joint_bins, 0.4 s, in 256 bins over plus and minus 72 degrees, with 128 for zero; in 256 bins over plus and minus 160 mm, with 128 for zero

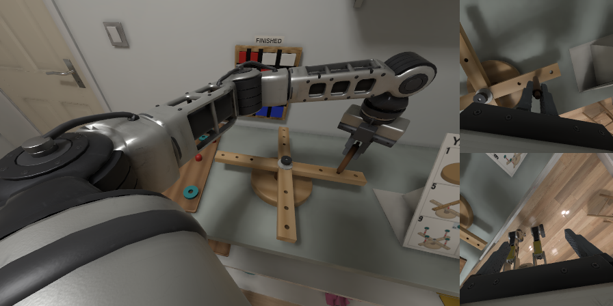R joints 115 50 -92 117 -68 98 -112, 363 -178 269, 0 0 -100, 0 -100 0, 110. L joints 89 20 -80 71 77 -93 -126, 568 99 180, 18 1 -98, 7 -100 0, 15. Torso joints 392. Base. Head 49 41. Camera 95 64 473, 49 57 -66, 76 -65 0

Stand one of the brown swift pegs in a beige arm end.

128 128 128 128 128 128 128 255 126 128 127 129 127 130 128 0 128 128 128 128 128 128
